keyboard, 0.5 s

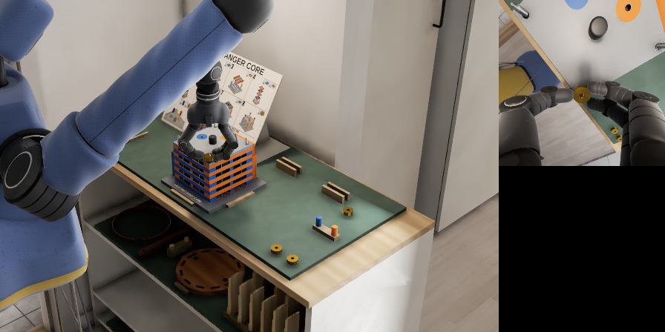R -105 1088 1820, 0 100 0, 100 0 9, 20, tips 0 -24 158, 15 18 160, -15 19 160. Camera 1247, 0 52 85, 100 0 0

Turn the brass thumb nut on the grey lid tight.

> e51 x16 thumb 0 2 -1 index 0 -3 0 middle 0 -4 0
